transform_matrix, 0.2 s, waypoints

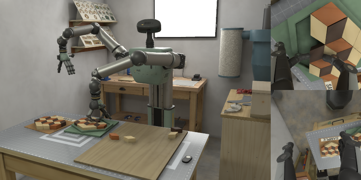R 445 -534 1273, 0 0 -100, 0 100 0, 126, tips 0 -75 145, 23 74 147, 0 74 147, -23 74 147. L 578 -94 1000, 0 0 -100, 96 -29 0, 29, tips 0 25 129, 23 -91 139, 0 -21 131, -23 -86 141. Base. Camera 1684 994 1570, -80 -56 -23, -57 82 -2
right matrix: -1.000 0.000 -0.002 0.445 0.000 1.000 0.002 -0.534 0.002 0.002 -1.000 1.273; gripper: 0.126; thumb: 0.000 -0.075 0.145; index: 0.023 0.074 0.147; middle: 0.000 0.074 0.147; ring: -0.023 0.074 0.147
left matrix: 0.294 0.956 0.003 0.578 0.956 -0.294 -0.001 -0.094 0.000 0.003 -1.000 1.000; gripper: 0.029; thumb: 0.000 0.025 0.129; index: 0.023 -0.091 0.139; middle: 0.000 -0.021 0.131; ring: -0.023 -0.086 0.141
base: 0.000 0.000 0.000

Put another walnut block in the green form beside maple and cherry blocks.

right matrix: -1.000 0.001 -0.001 0.445 0.001 1.000 0.001 -0.534 0.001 0.001 -1.000 1.273
left matrix: 0.294 0.956 0.003 0.578 0.956 -0.294 0.000 -0.094 0.000 0.003 -1.000 1.002; gripper: 0.031; thumb: 0.000 0.027 0.129; middle: 0.000 -0.022 0.131; ring: -0.023 -0.087 0.141
